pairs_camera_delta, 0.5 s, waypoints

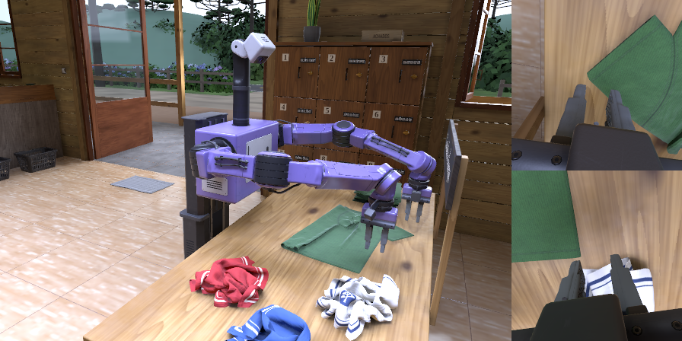R 359 225 1075, -2 96 29, 89 15 -42, 32. L 587 176 1339, -3 96 29, -89 -15 42, 26. Base. Camera 1414, 2 -96 -29

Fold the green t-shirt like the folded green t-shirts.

R: position x=-48 y=+59 z=+37 rotation rx=-0.2 ry=+7.4 rz=+2.2 grip=-3 | L: position x=-22 y=+49 z=+5 rotation rx=-0.5 ry=+7.3 rz=+2.0 grip=+3 | base forward=+0 left=+0 turn_left=+0.0
